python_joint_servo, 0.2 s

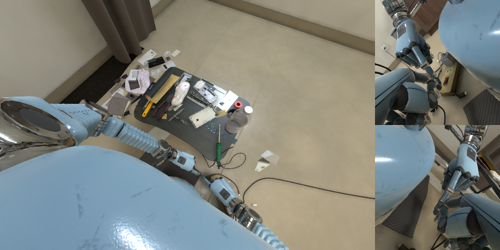R joints 21 51 -59 89 -21 4 25, 302 -124 148, 8 -10 -99, 29 95 -7, 0, tips 34 119 86, 32 167 127, 6 63 69, -9 58 62, -21 58 56. L joints 40 46 -79 87 -31 -1 39, 323 45 146, 14 6 -99, -7 100 5, 0, tips 34 -119 86, 32 -166 127, 6 -62 69, -9 -58 63, -21 -58 57. Torso joints 14. Camera 277 29 925, 31 19 -93, 52 -86 0
right.servo_j([0.364, 0.883, -1.033, 1.547, -0.360, 0.065, 0.442])
right.gripper.move(0.000)
right.move_thumb(0.034, 0.119, 0.086)
right.move_index(0.032, 0.167, 0.127)
right.move_middle(0.006, 0.063, 0.069)
right.move_ring(-0.009, 0.058, 0.062)
right.move_little(-0.021, 0.058, 0.056)
left.servo_j([0.696, 0.809, -1.374, 1.514, -0.537, -0.017, 0.674])
left.gripper.move(0.000)
left.move_thumb(0.034, -0.119, 0.086)
left.move_index(0.032, -0.166, 0.127)
left.move_middle(0.006, -0.062, 0.069)
left.move_ring(-0.009, -0.058, 0.063)
left.move_little(-0.021, -0.058, 0.057)
torso.move(0.014)

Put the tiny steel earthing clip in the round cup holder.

right.servo_j([0.355, 0.915, -1.036, 1.610, -0.354, 0.041, 0.448])
right.move_index(0.033, 0.172, 0.124)
right.move_middle(0.006, 0.063, 0.068)
right.move_ring(-0.010, 0.058, 0.063)
right.move_little(-0.020, 0.058, 0.056)
left.servo_j([0.721, 0.844, -1.407, 1.583, -0.518, -0.054, 0.684])
left.move_thumb(0.034, -0.118, 0.085)
left.move_index(0.032, -0.171, 0.124)
left.move_middle(0.006, -0.062, 0.068)
left.move_ring(-0.009, -0.059, 0.062)
